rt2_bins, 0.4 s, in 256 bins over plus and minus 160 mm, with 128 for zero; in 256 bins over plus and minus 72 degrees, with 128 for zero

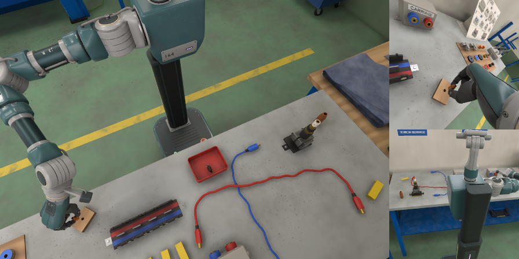R 454 -518 886, 0 0 -100, 64 -77 0, 1, tips 15 36 124, 16 58 125, 7 44 65, -10 41 57, -21 40 52. Base. Camera 668 -156 1608, -43 16 -89, 40 91 -3

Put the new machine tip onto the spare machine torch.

0 128 128 194 127 128 128 255 128 128 128 128 128 128 128 129 127 128 128 128 128 128 128 128 128 128
